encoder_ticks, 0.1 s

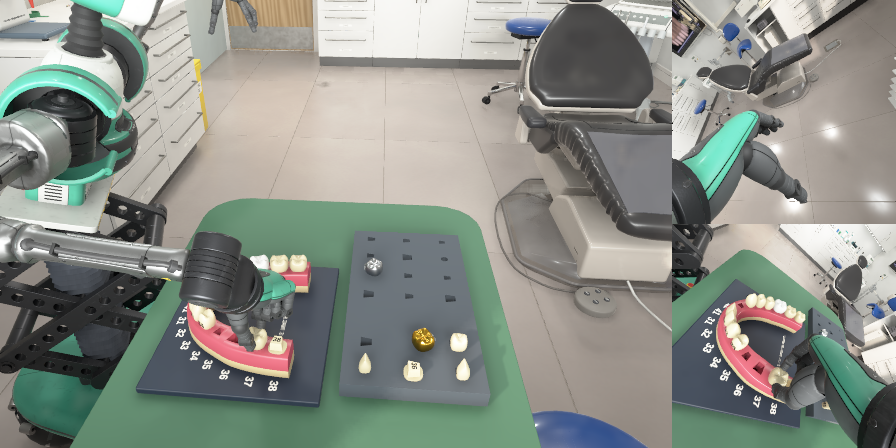R joints 91 109 -79 88 132 -82 -86, 364 -552 75, -1 0 -100, 48 88 0, 12, tips 15 28 124, 15 64 125, 7 45 63, -10 42 56, -22 42 51. L joints 8 75 60 118 87 -105 16, 408 435 279, 0 0 -100, -100 0 0, 96, tips 15 12 123, 21 -106 124, 4 -106 125, -13 -107 122, -28 -104 102. Torso joints 114. Base. Camera 365 -1063 584, 18 82 -55, 97 -22 -1
3086,3291,1152,3049,3555,1113,1065,12,15,28,124,15,64,125,7,45,63,-10,42,56,-22,42,51,2144,2907,2726,3394,3036,852,2234,96,15,12,123,21,-106,124,4,-106,125,-13,-107,122,-28,-104,102,114,0,0,2048

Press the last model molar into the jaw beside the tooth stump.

3082,3286,1137,3045,3559,1128,1052,0,16,44,119,17,49,120,7,45,62,-11,42,57,-22,42,50,2143,2910,2724,3394,3037,855,2236,96,15,12,123,21,-106,124,4,-106,125,-13,-107,122,-28,-104,102,114,0,0,2048
